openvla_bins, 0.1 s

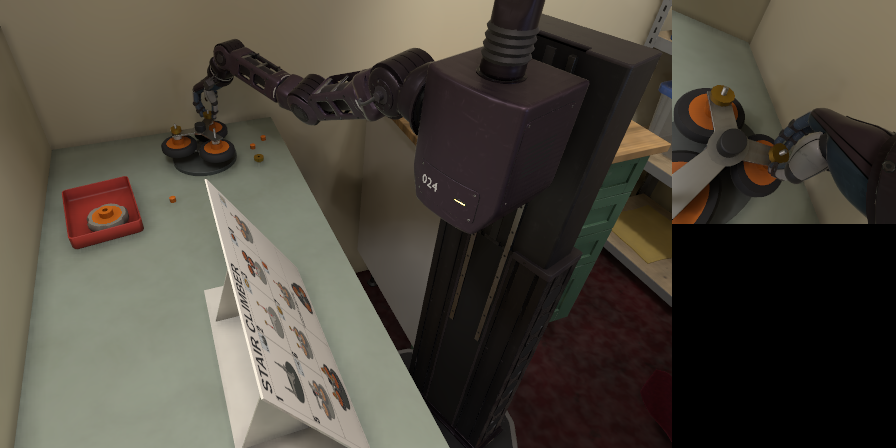R -342 -297 1320, -1 76 65, -85 -35 40, 22, tips 12 22 105, 20 56 106, 5 58 106, -8 34 55, -18 32 49. Base. Camera 746, 2 -76 -65

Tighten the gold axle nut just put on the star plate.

128 128 127 129 127 126 23 128 128 128 127 125 128 128 129 128 128 128 128 128 128 128 128 128 128
